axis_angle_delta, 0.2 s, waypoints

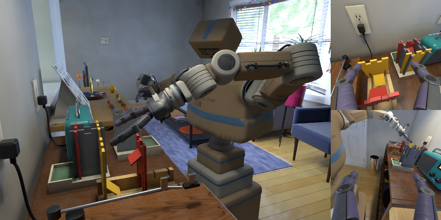R 315 -176 125, 22 95 -23, 97 -19 17, 126, tips 0 -74 146, 0 74 147. L 652 301 178, 81 -32 -49, -37 -93 -1, 118, tips 0 68 146, 0 -67 147. Base. Camera 826 830 372, -49 -83 -25, -86 51 0

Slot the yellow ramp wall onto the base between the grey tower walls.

right position: 0.0 0.0 0.0; rotation: 0.27 -0.86 0.42 0.1
left position: 3.2 2.1 0.0; rotation: -0.06 -0.09 0.99 8.5; gripper: 11.9; thumb: 0.0 0.0 0.0; index: 0.0 0.0 0.0
base: 0.0 -0.1 0.0
